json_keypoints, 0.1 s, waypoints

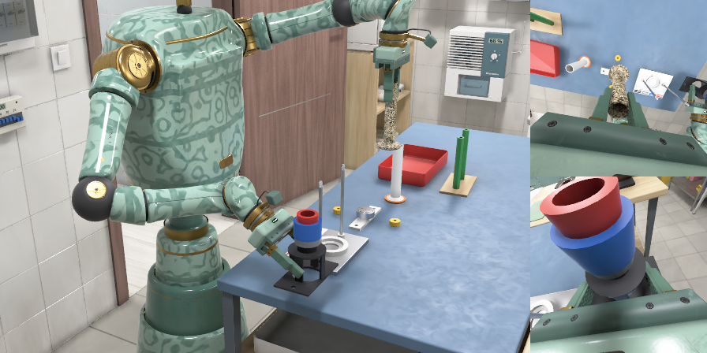R 509 -245 85, 83 1 -55, 0 -100 0, 75. L 524 168 350, 1 -1 -100, 0 -100 1, 27. Base. Camera 1056 -1315 753, -48 80 -37, 86 51 -2
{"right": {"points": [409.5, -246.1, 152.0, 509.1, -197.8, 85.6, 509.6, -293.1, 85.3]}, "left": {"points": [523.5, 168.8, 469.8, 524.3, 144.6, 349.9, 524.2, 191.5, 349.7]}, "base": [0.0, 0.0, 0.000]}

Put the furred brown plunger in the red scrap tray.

{"right": {"points": [409.6, -245.5, 153.0, 509.0, -202.5, 86.1, 509.4, -287.7, 86.0]}, "left": {"points": [515.3, 246.0, 513.0, 515.5, 235.8, 393.0, 515.5, 255.8, 393.0]}, "base": [-0.5, 0.3, 0.000]}
